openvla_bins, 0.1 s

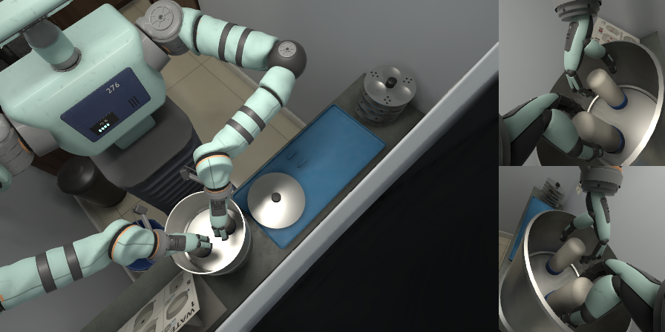R -144 202 717, 6 37 93, 100 -3 -5, 54, tips 13 6 105, 18 72 106, 4 73 105. L -73 145 731, 7 35 93, -7 -93 35, 54, tips 12 -6 105, 18 -72 105, 3 -72 105. Base. Camera 989, -7 -36 -93

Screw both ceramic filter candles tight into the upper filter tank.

128 129 128 124 120 106 170 128 128 128 128 128 128 128 128 128 128 127 128 125 119 104 170 128 128 128 128 128 128 128 128 128 128 128 128
